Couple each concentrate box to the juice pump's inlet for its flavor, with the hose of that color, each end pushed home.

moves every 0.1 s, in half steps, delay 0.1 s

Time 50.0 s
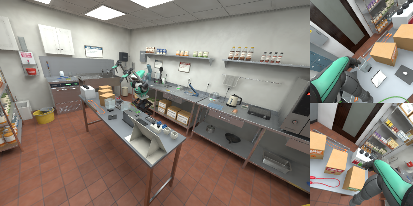C523 R321591791500600501416500446096t515488623i521606624m504606625r487607622l472604602e355598867 L395604682500600500584500554096t515512623i521394624m504394625r487393622l472396602e474616701

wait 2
Li501500500r500511501l500502501
Li502500500m501500500r500542494l502524507
Li502500500m502500500r502563467l506554496
Lr503551448l507561468
Lr502523457l505538455
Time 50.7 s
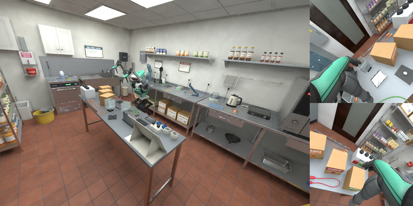C523 R321591791500600501416500446096t515488623i521606624m504606625r487607622l472604602e355598867 L395604682500600500584500554096t515512623i523395624m505394625r488438613l474424609e474616701

Ll501511465
Ll500500486
Lr500500498l500498495
Lr500500498l500499497
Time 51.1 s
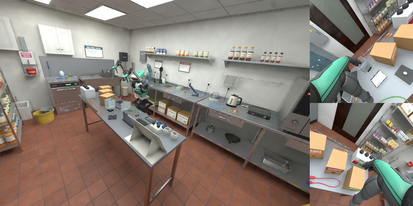C523 R321591791500600501416500446096t515488623i521606624m504606625r487607622l472604602e355598867 L395604682500600500584500554096t515512623i523394624m506394625r490461570l478462563e474616701

Ri501500500r500489501l500498501 Lr500500498
Ri502500500m501500500r500458494l502476507 Lr500500498l501500499
Ri502500500m502500500r502437467l506446496 Ll501500499
Rm502500500r503450448l507439468 Lr500500498
Rr502477457l505462455 Lr500499499
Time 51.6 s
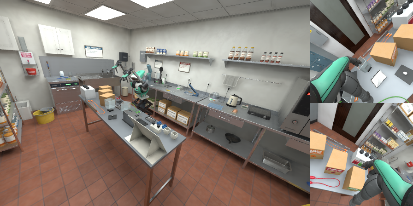C523 R321591791500600501416500446096t515488623i523605624m505606625r488562613l474576609e355598867 L395604682500600500584500554096t515512623i523394624m506394625r490461568l479461560e474616701

Rl501489465 Lr500499499
Rl500500486
Rr500500498l500502495
R502492502r500500498l500501497 L502492502e492504495
